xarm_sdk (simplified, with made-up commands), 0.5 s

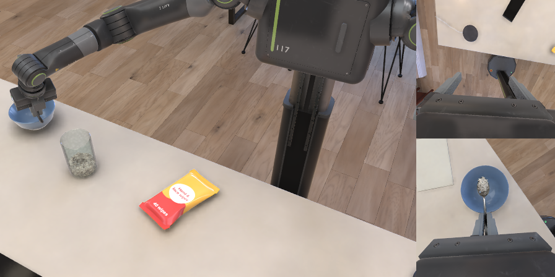R 386 -715 107, -18 -34 -92, -84 55 -3, 6. L 312 318 383, 0 0 -100, 0 -100 0, 110. Camera 1096 121 965, -66 -27 -70, -39 92 1
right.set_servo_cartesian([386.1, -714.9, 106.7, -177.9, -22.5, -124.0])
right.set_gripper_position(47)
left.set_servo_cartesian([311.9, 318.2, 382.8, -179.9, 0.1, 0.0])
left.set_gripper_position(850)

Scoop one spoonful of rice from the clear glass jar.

right.set_servo_cartesian([380.2, -723.7, 110.9, -169.3, -3.8, -128.1])
right.set_gripper_position(29)
left.set_servo_cartesian([310.9, 318.3, 383.0, -180.0, 0.1, 0.0])
